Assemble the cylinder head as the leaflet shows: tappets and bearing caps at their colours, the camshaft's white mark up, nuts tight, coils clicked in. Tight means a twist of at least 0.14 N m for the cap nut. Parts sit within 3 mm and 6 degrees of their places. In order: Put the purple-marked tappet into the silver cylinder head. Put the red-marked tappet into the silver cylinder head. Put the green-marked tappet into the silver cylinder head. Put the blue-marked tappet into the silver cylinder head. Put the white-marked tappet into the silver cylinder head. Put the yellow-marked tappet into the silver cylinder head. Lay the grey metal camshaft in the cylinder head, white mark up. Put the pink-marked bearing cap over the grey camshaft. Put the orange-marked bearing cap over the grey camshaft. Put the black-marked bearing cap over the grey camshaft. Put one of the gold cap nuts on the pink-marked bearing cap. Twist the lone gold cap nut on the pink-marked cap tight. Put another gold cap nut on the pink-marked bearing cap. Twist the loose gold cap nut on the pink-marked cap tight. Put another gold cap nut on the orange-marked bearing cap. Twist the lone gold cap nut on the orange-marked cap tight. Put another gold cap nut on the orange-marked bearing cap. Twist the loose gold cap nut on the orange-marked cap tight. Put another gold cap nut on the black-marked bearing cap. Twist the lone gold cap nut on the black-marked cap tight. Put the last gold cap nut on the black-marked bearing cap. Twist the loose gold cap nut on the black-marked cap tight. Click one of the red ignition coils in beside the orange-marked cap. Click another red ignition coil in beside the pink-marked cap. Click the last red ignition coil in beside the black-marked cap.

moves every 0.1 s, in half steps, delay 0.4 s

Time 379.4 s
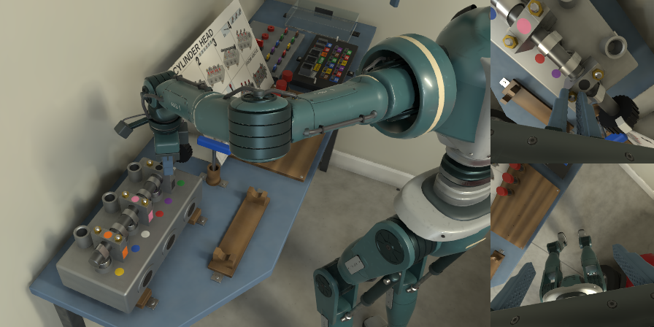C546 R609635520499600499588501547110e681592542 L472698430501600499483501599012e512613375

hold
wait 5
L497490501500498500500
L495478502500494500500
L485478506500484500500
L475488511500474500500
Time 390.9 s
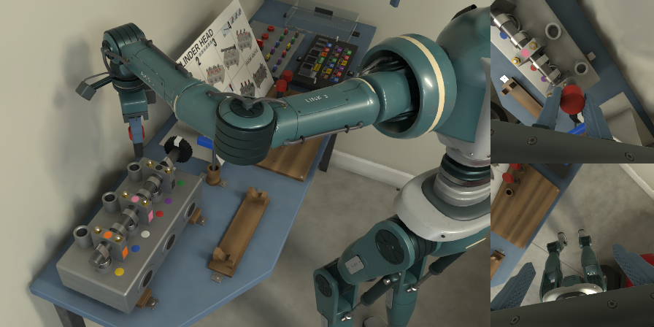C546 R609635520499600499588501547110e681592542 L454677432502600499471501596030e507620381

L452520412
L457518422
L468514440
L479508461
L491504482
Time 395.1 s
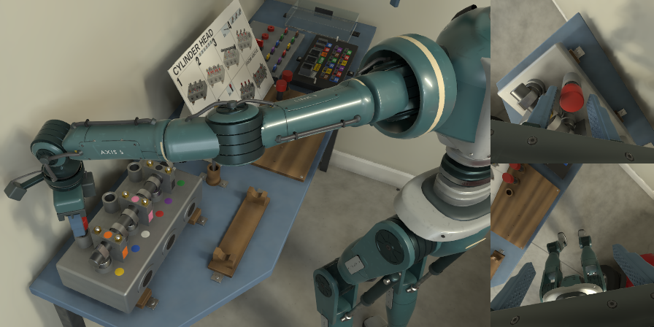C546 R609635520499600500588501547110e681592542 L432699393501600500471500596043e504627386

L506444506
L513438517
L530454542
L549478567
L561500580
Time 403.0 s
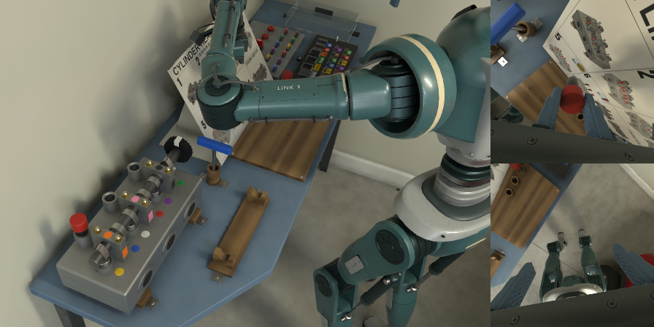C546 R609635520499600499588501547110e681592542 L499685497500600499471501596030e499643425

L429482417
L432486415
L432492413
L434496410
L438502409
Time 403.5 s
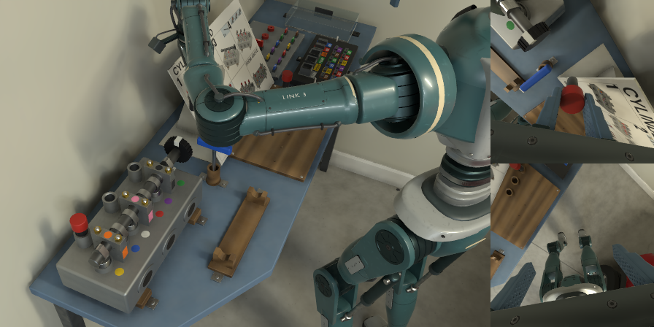C546 R609635520499600499588501547110e681592542 L480679476501600499471501596030e498635406

L439506407
L441512406
L444516405
L448520406
L448522406
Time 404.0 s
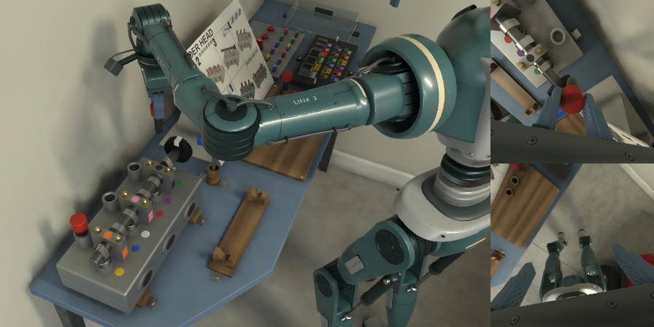C546 R609635520499600499588501547110e681592542 L462677452501600499471501596030e502628391

L452520412
L457518422
L468514440
L479510461
L491504482
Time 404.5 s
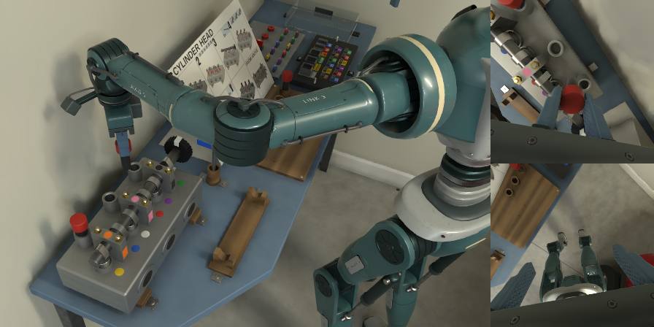C546 R609635520499600499588501547110e681592542 L448682427501600499471501596030e506622382

L498500495
hold
hold
L500512500
L500526500
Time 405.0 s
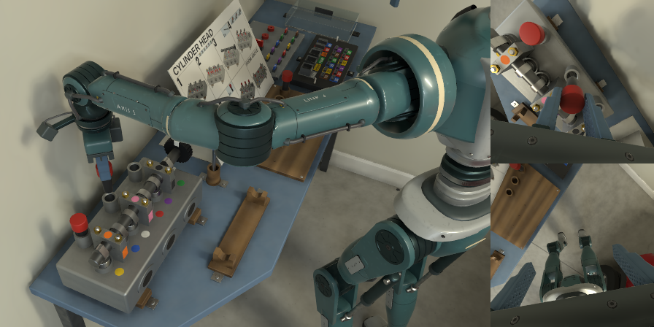C546 R609635520499600499588501547110e681592542 L442685416501600499471501596030e507621381

L500528500
L500524500
L500522500
L500524500
L500526500
L500526500
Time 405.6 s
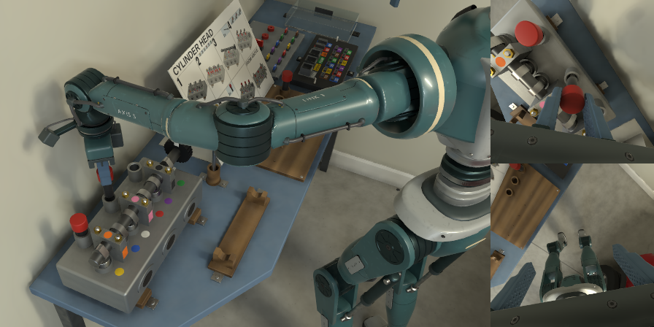C546 R609635520499600500588501547110e681592542 L442689416501600499471501596030e507622382

L502526501
L502528501
L500528500
L500528500
L500536500
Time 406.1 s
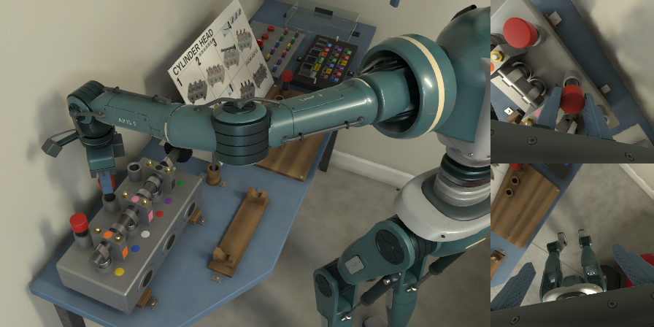C546 R609635520499600500588501547110e681592542 L442696416501600499471501596030e506623383

L500544500
L499544502
L499544502
hold
hold
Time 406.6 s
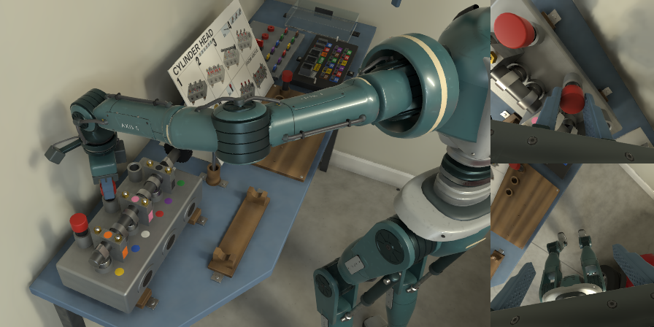C546 R610635520499600499588501547110e681592543 L442699416500600500470500595030e505624384

L502530501
L502516501
L502504501
L502494501
L502492501
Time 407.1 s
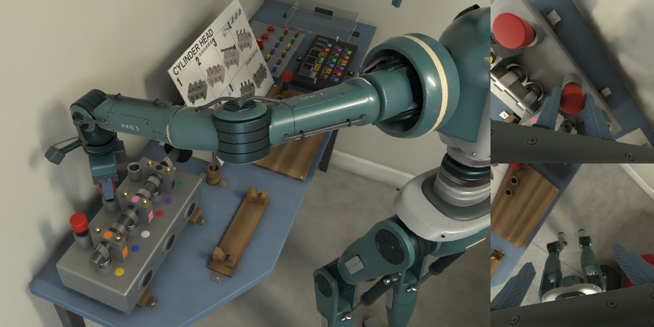C546 R610635520499600499588501547110e681592543 L442700416500600500470500595030e505624384

hold
hold
L502492501498500499513
hold
hold
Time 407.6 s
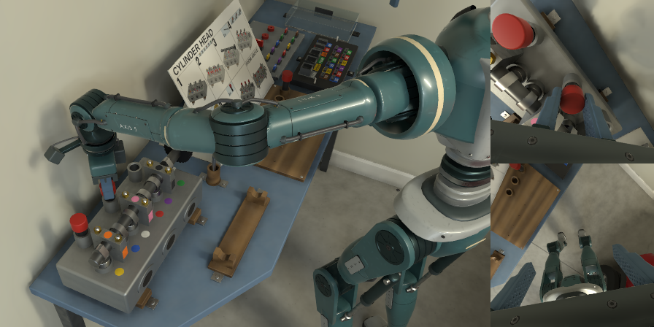C546 R609635520500600500588501547110e681592542 L442700416501600500471500596030e506623383

hold
hold
hold
hold
L500484500
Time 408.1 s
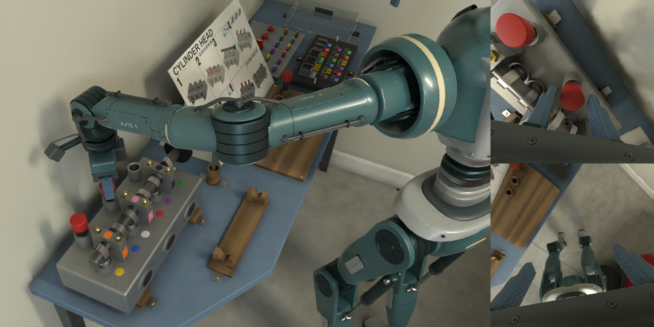C546 R609635520499600500588501547110e681592542 L442698416501600499471501596043e506623383

L502464501
L509450511
L521450526
L539470552e506498487
L558494577
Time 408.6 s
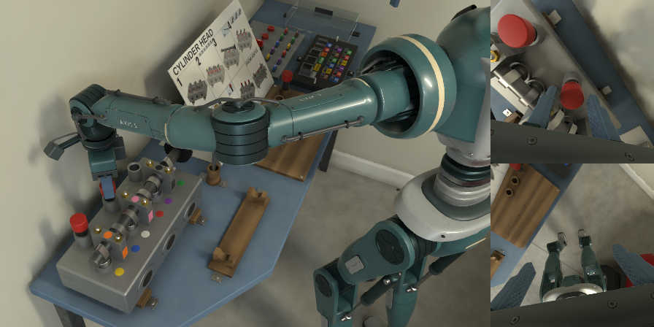C546 R609635520499600499588501547110e681592542 L442696416501600499471501596043e506623383

L566510590
L567512588
L567512588
L568512587
L569512589
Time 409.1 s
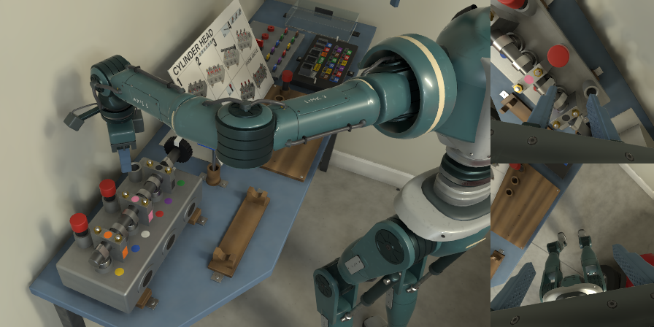C546 R609635520499600500588501547110e681592542 L452689429500600499471501596043e507621380

L567510588
L567510588
L567510588
L567510588
L566510590
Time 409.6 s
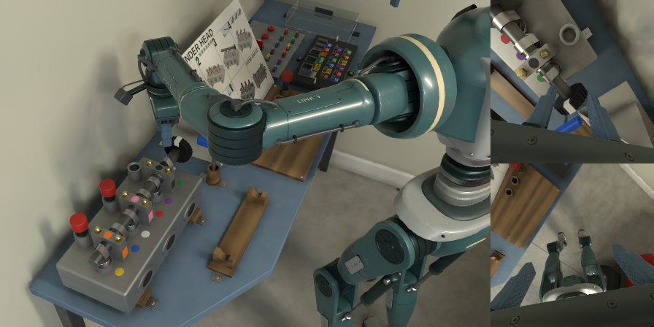C546 R609635520500600500588501547110e681592542 L470692452500600498471502596043e504625386

L567510588
L567510588
L567510588e494530578
L565510588
L565510588
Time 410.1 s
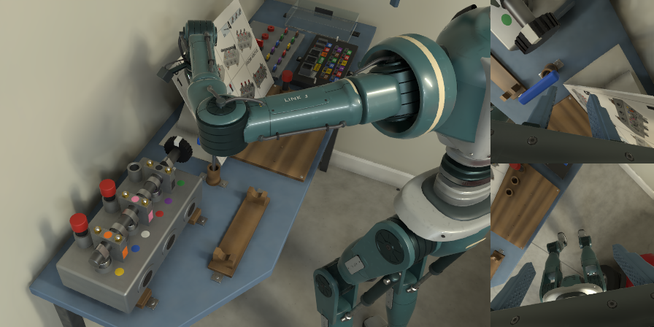C546 R609635520499600500588501547110e681592542 L488694476500600498471502596043e500635400

L568512587
L568512587
L567510588
L567510588
L567510588
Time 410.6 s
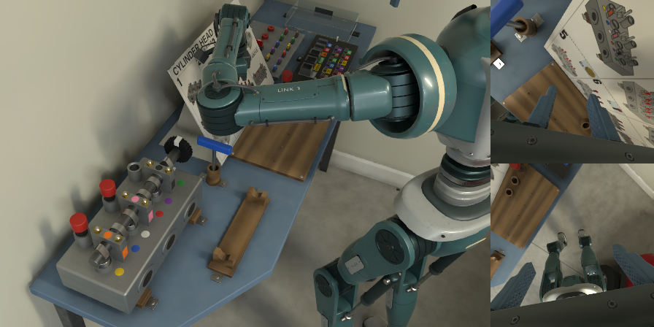C546 R609635520499600500588501547110e681592542 L505697499500600498471502596043e499644423

L567510588
L567510588
L567510588
L567510588
L567510588
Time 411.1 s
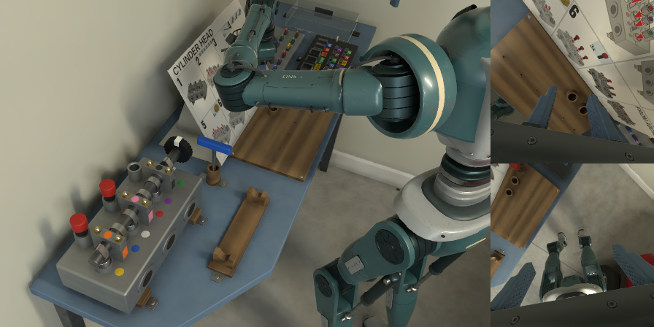C546 R609635520499600500588501547110e681592542 L523700523500600498471502596043e506650448

L564512585
L554522569
L538534549
L518538527
L507534511
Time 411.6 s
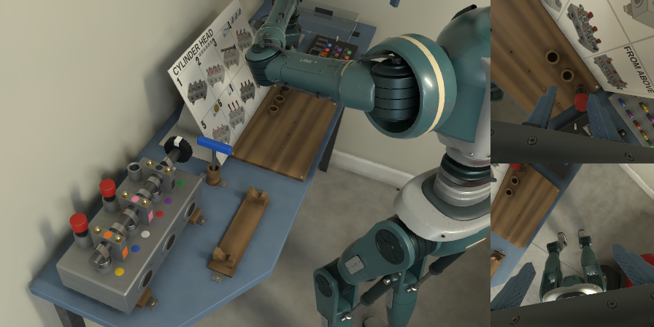C546 R609635520500600500588501547110e681592542 L541703546500600498471502596043e522651472

L499520502
hold
hold
hold
L500512500
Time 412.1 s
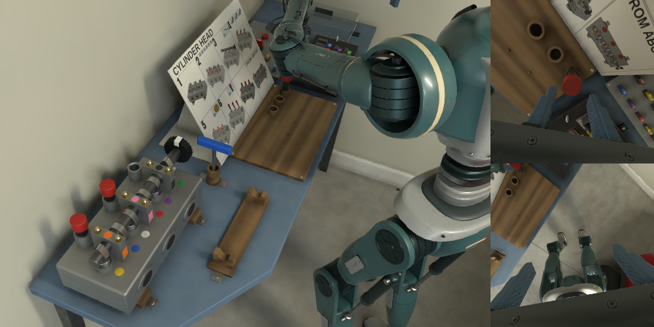C546 R609635520499600500588501547110e681592542 L548711555500600499471501596043e536652482

L501524498
L501528498
L500526500
L500526500
L500526500
L500524500
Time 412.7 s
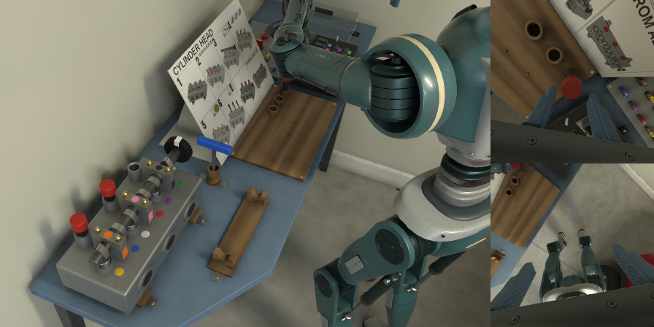C546 R609635520499600500588501547110e681592542 L548713555500600499471501596043e537653482

L500520500
L500512500
hold
hold
L500500500501500498460
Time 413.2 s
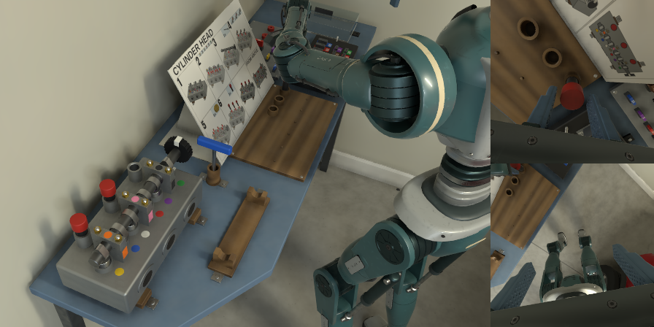C546 R609635520499600500588501547110e681592542 L548720555500600499471501596043e539656482

L500500500501500498460
L500500500500500500462
hold
hold
hold
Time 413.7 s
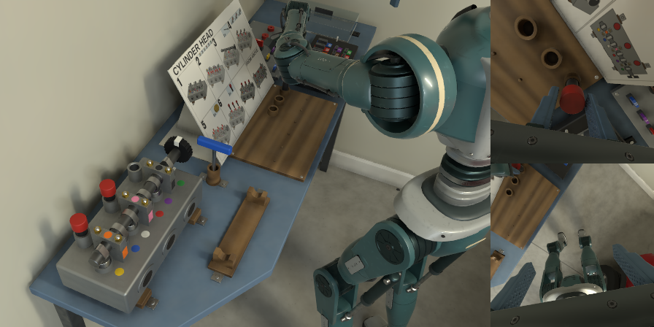C546 R609635520499600500588501547110e681592542 L548722555500600499471501596034e539656482

L500482500e490486503
L498464499
L489444488
L477438473
L457442452
L444456430
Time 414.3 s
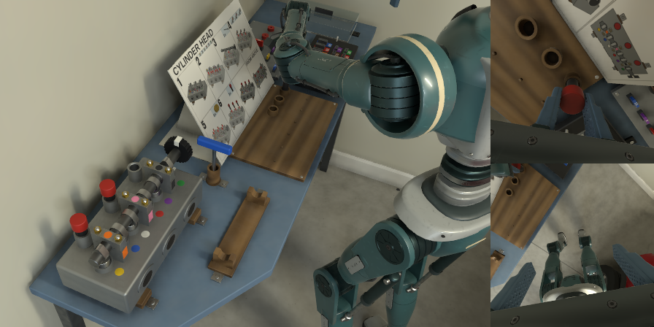C546 R609635520499600499588501547110e681592542 L548721555500600499471501596030e538655482

L434460420
L432460420
L434460420
L436462421
L434460420e449478421
